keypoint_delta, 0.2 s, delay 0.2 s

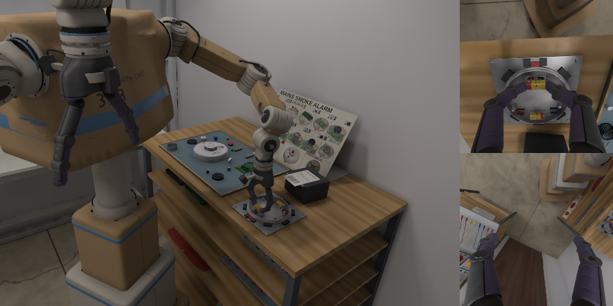R -182 243 462, 0 100 0, 44 0 90, 126, tips 0 -74 146, 0 74 147. L 126 662 936, 0 100 0, -60 -1 80, 28, tips 0 22 145, 0 -22 146. Base. Camera 707, 2 45 89, 100 -5 0

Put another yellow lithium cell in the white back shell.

R500500500i500500500 L500502501509500486493500511t500486495i500520493 B500500500
